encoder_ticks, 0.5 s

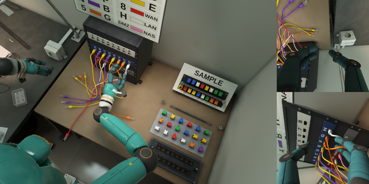R joints 72 45 -84 101 -27 -66 -90, 638 -80 213, 99 17 0, 6 -34 -94, 62, tips 0 -39 146, 12 39 146, -12 40 146. L joints 64 81 -57 126 54 -62 -31, 503 254 196, 62 -11 -78, 19 98 1, 31, tips 0 24 145, 12 -23 147, -12 -23 147. Torso joints 481. Base. Camera 160 -395 1171, 40 17 -90, 46 -89 3
2869,2556,1094,3196,1735,1300,1019,62,0,-39,146,12,39,146,-12,40,146,2772,2968,1399,3486,2661,1346,1700,31,0,24,145,12,-23,147,-12,-23,147,481,0,0,2048

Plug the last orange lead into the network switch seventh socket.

2873,2558,1097,3198,1747,1301,1014,126,0,-67,145,12,68,146,-12,88,138,2773,2968,1399,3486,2661,1345,1700,31,0,25,145,12,-23,146,-12,-23,147,481,0,0,2048
